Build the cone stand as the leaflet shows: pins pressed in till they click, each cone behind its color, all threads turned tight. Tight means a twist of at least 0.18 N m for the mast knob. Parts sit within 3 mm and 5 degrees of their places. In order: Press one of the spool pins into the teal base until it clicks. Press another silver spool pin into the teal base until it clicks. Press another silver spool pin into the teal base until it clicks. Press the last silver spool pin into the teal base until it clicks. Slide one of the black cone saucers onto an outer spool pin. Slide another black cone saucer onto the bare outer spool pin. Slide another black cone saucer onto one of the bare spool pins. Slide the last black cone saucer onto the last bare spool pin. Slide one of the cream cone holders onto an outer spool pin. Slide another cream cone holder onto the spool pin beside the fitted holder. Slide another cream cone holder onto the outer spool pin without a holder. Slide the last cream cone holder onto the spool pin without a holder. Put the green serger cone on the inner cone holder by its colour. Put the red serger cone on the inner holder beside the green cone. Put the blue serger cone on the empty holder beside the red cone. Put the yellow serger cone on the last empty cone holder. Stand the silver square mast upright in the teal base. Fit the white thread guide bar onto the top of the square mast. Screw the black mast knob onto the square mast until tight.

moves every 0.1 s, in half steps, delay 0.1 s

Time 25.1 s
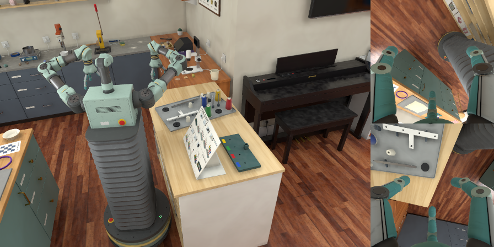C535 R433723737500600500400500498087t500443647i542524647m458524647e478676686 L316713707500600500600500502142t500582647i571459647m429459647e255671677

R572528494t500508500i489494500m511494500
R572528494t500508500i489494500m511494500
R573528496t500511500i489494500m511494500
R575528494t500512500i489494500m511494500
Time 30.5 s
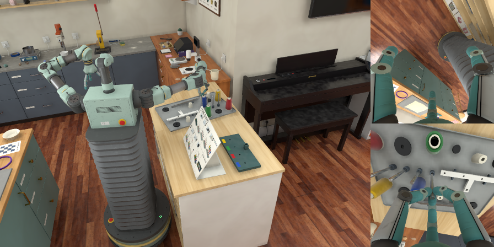C535 R517762732500600500400500498003t500491645i509505646m491505646e503699662 L316713707500600500600500502142t500582647i571459647m429459647e255671677

R527408408
R534438386
R539464374
R541486365
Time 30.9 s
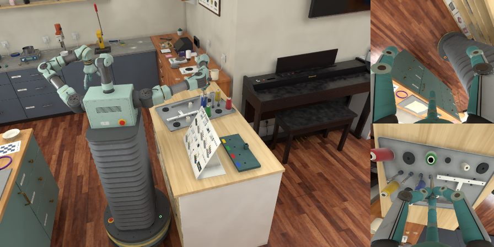C535 R521746719500600501400500498003t500491645i509505646m491505646e508694649 L316713707500600500600500502142t500582647i571459647m429459647e255671677

R541500363
R542508361
R542512361
R541514363
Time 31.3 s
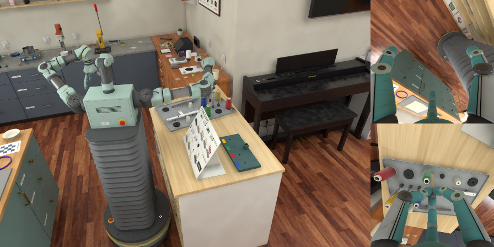C535 R528745698500600501400500498003t500491645i509505646m491505646e514700630 L316713707500600500600500502142t500582647i571459647m429459647e255671677

R541514363
R542514361
R543514359e489514387
R543512359e483498385
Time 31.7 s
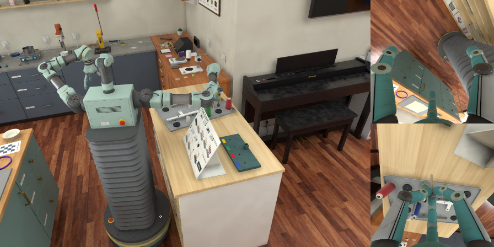C535 R535748676500600501400500498003t500491645i509505646m491505646e514709611 L316713707500600500600500502142t500582647i571459647m429459647e255671677

R543510359t500520487i472486478e479478387
R544508362e474478393
R544510362e472478402
R544510362e469488409
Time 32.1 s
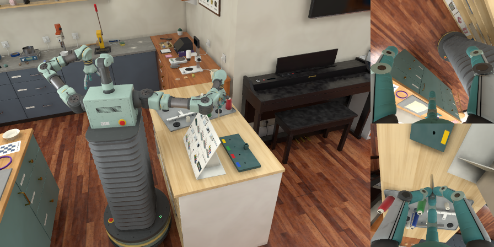C535 R543751654500600500400500498003t500491645i508505646m491505646e511708593 L316713707500600500600500502142t500582647i571459647m429459647e255671677

R544512362e466494415
R542512361e466496422
R542514361e466496431
R542512361e469500441
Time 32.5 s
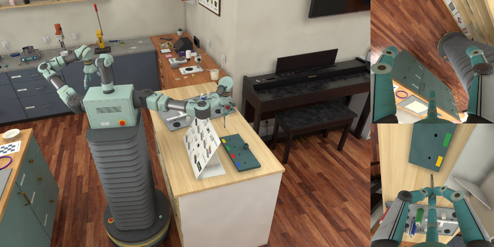C535 R550753633500600500400500498003t500491645i508505646m491505646e506706579 L316713707500600500600500502142t500582647i571459647m429459647e255671677

R542512361
R542514361
R542514361
R543514359
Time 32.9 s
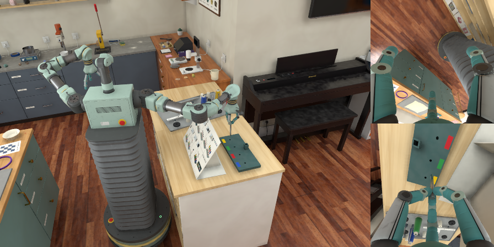C535 R557755611500600500400500498003t500491645i508505646m491505646e501706569 L316713707500600500600500502142t500582647i571459647m429459647e255671677

R543512359e485498480
R545512361
R542514364
R540516370
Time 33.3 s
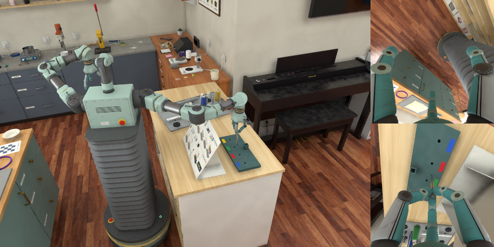C535 R564758589500600500400500498003t500491645i508505646m491505646e498705565 L316713707500600500600500502142t500582647i571459647m429459647e255671677

R535520379
R529532402
R520546428
R512554458
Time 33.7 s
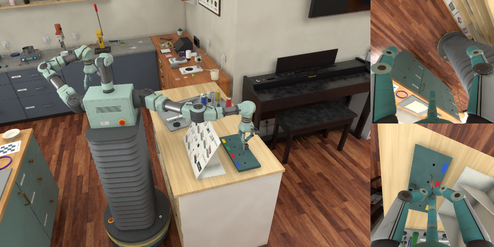C535 R571762569500600501400500498003t500491645i508505646m491505646e500704569 L316713707500600500600500502142t500582647i571459647m429459647e255671677

R505554478
R500538490
hold
hold
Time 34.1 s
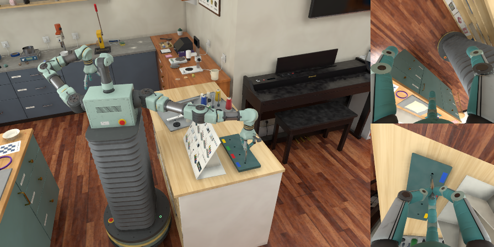C535 R572770564500600500400500498003t500491645i508505646m491505646e502708573 L316713707500600500600500502142t500582647i571459647m429459647e255671677

hold
hold
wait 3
R497494497
hold
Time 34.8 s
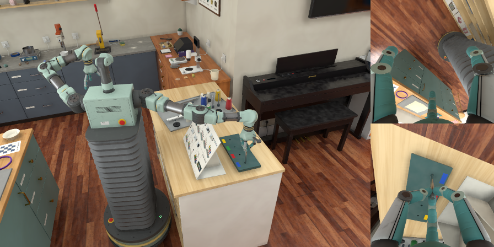C535 R572771564500600500400500498003t500491645i508505646m491505646e502709572 L316713707500600500600500502142t500582647i571459647m429459647e255671677

R495494496
hold
hold
hold
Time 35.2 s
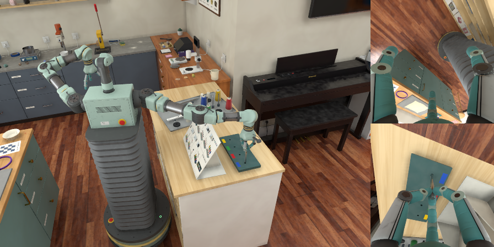C535 R572771564500600500400500498003t500491645i508505646m491505646e502709572 L316713707500600500600500502142t500582647i571459647m429459647e255671677

R497502500
R496506502
Ri472487477m528484476
R494502501
hold
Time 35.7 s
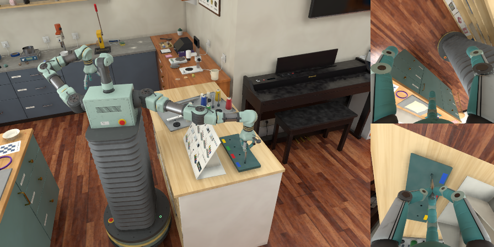C535 R572772564500600500400500498003t500491645i508505646m491505646e502710572 L316713707500600500600500502142t500582647i571459647m429459647e255671677

hold
hold
hold
R500504497
R501508498
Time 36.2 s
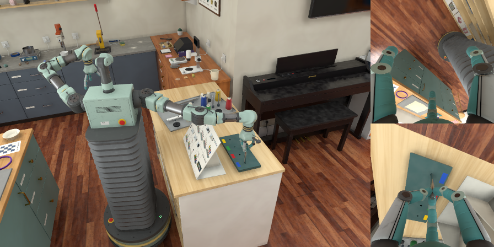C535 R571772564500600500400500498003t500491645i508505646m491505646e501710571 L316713707500600500600500502142t500582647i571459647m429459647e255671677

R503514497
R503516497
R501520498
R498524499
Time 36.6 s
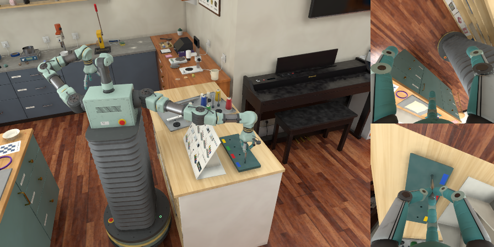C535 R572774564500600500400500498003t500491645i508505646m491505646e502711573 L316713707500600500600500502142t500582647i571459647m429459647e255671677

R498528499
R497528497e500526503
R498526496
Rt500520487i474484479m527484478
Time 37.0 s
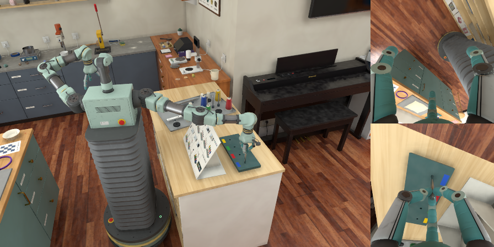C535 R572777565500600500400500498003t500491645i508505645m491505645e503713574 L316713707500600500600500502142t500582647i571459647m429459647e255671678

hold
hold
hold
R502508494t500516491i480488486m522488485
R505500494t500505497i492496496m508495496
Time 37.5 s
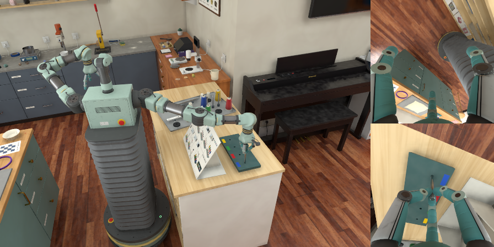C535 R572777565501600500400501498003t500491645i508505645m491505645e503714574 L315713707500600500600500502142t500582647i571459647m429459647e255671677

R505498494t500499500i501500500m499500500
Rt500498500i501501500m499501500
Rt500497500i502501500m498501500
R498494499t500496500i503502500m497502500
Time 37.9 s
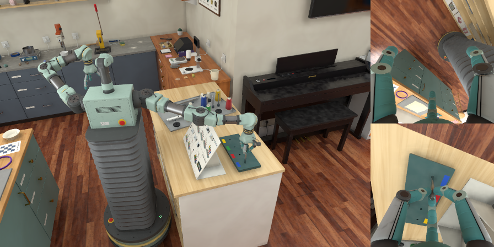C535 R573777564500600500400500498008t500489645i510506645m489506646e503713574 L316713707500600500600500502142t500582647i571459647m429459647e255671677

R496472499t500493500i506503500m495503500
R496450502t500494501i506503501m495503500
R491436514
R489432530t500498501m498501501
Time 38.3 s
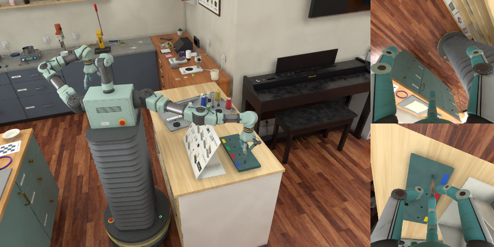C535 R572772565500600500400500498021t500481646i516509646m483509646e502710572 L316713707500600500600500502142t500582647i571459647m429459647e255671677

R482444560
R476460589503500500500
R468476614e487504479
R464484628e490514490
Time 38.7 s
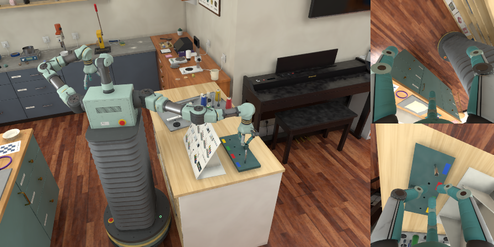C535 R570765575501600500400501498023t500481646i517510646m482510647e500707568 L316713707500600500600500502142t500582647i571459647m429459647e255671677

R461488636e500518503
R461488639
R462490640503500500500
R462490640
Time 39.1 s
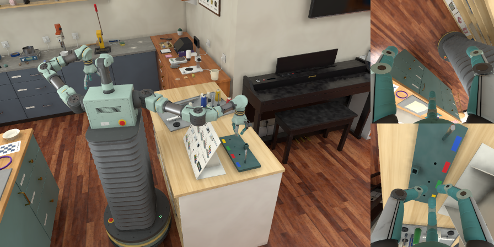C535 R565763597501600500400501498023t500481646i517510646m482510647e499709568 L316713707500600500600500502142t500582647i571459647m429459647e255671677

R461490639e524512543
R461490639e528516554
R461490639501500498500
R462488640
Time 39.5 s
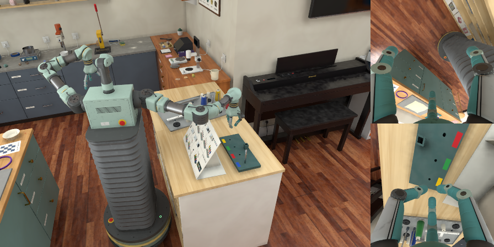C535 R558762622501600501400501498023t500481646i517510646m482510647e504711576 L316713707500600500600500502142t500582647i571459647m429459647e255671677

R462488640
R462488640503500500500e532502581
R462488640e531500588
R461488639e529500594
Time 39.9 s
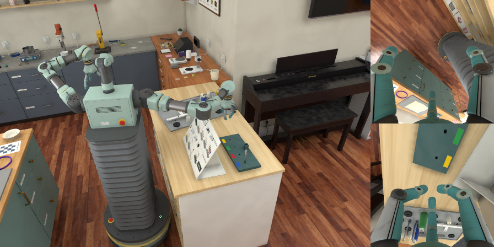C535 R553761642502600502400502499023t500481646i517510646m482510647e508711585 L316713707500600500600500502142t500582647i571459647m429459647e255671677

R461488639e527492600
R461488639501500498500e523488604
R462488640
R462488640
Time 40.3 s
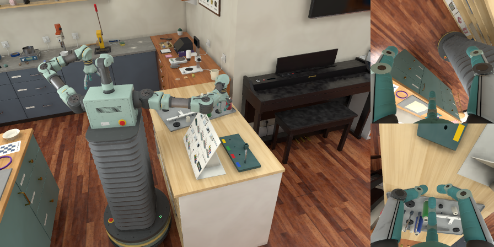C535 R548760665502600502400502499023t500481646i517510646m482510647e513710600 L316713707500600500600500502142t500582647i571459647m429459647e255671677

R462488640504500498500
R461488639
R461488639
R461488639
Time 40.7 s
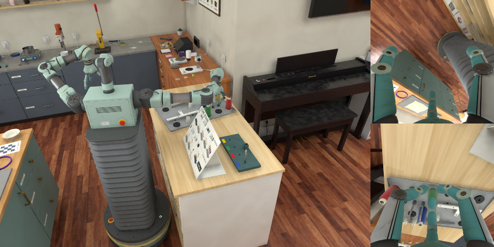C535 R542759688502600503400502499023t500481646i517510646m482510647e515706618 L316713707500600500600500502142t500582647i571459647m429459647e255671677

R462488640501500498500
R461490639
R461490639e456466645
R461490639504500498500e447474646
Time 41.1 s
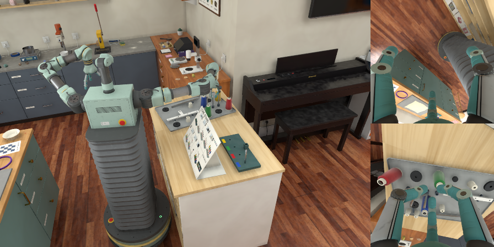C535 R537758711503600503400503499023t500481646i517510646m482510647e512700639 L316713707500600500600500502142t500582647i571459647m429459647e255671677

R464490631
R466496620
R471516592
R478534567
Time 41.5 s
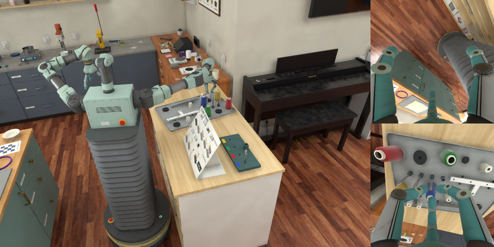C535 R532757732503600504400503499023t500481646i517510646m482510647e504696661 L316713707500600500600500502142t500582647i571459647m429459647e255671677

R487548538
R493550518
R497536503
R497518497
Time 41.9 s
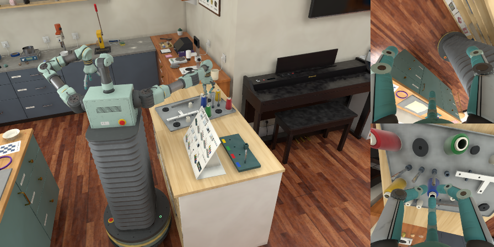C535 R530765739503600505400503499023t500481646i517510646m482510647e497700672 L316713707500600500600500502142t500582647i571459647m429459647e255671677

hold
hold
R495498496
hold
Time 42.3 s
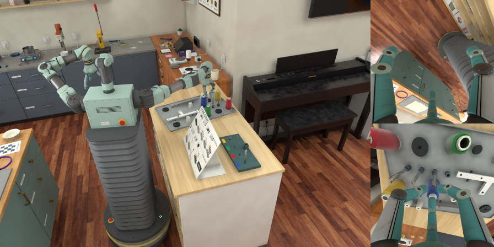C535 R530767739503600505400503499023t500481646i517510646m482510647e497701672 L316713707500600500600500502142t500582647i571459647m429459647e255671677

hold
R495510496
R495522496498500499500
R494536495
R495542496t500504500i497498500m504498500
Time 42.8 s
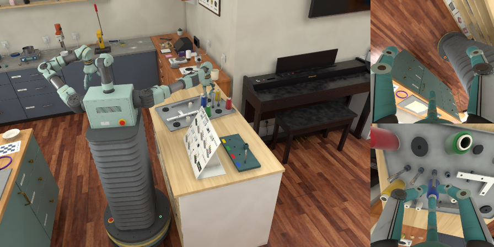C535 R530769739504600504400504499023t500481646i517510646m482510647e497703672 L316713707500600500600500502142t500582647i571459647m429459647e255671677

R495542496i496498500m505498500
R495536496t500505500i496498500m505497500
R497524495501500498500t500504500i496498500m505497499
Rt500504500i496498500m505497499
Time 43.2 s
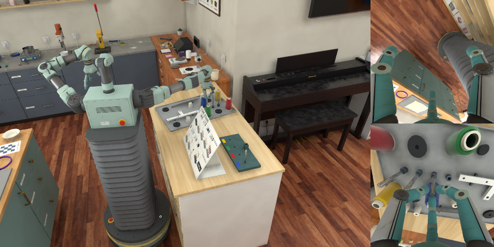C535 R529775739504600504400504499015t500485646i514508646m487508647e496706673 L316713707500600500600500502142t500582647i571459647m429459647e255671677

Rt500504500i496498500m505497500
Rt500504500i496498500m504498500
Rt500504498i494497497m505497497
R497496497t500512492i483490488m516491488
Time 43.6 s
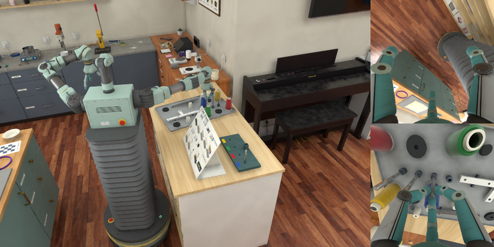C535 R529777739504600504400504499007t500489647i511506647m491505647e496707672 L316713707500600500600500502142t500582647i571459647m429459647e255671677

R497494497t500520487i474485479m526485479
R497474497t500522485i473484477m527485477
R495446496t500521486i473484478
R498412493
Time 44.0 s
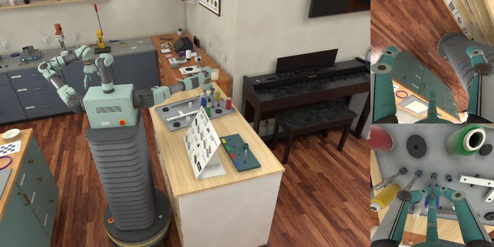C535 R529777739504600504400504499003t500490645i509505645m492504645e496707673 L316713707500600500600500502142t500582647i571459647m429459647e255671677

R499384486t500521487
R503370471
R507370451
R515388425
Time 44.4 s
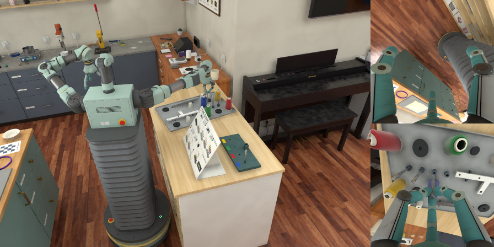C535 R530761737504600505400505499003t500490645i509505645m492504645e499698669 L316713707500600500600500502142t500582647i571459647m429459647e255671677

R522410401499500502500
R528442381
R531468368
R533490359
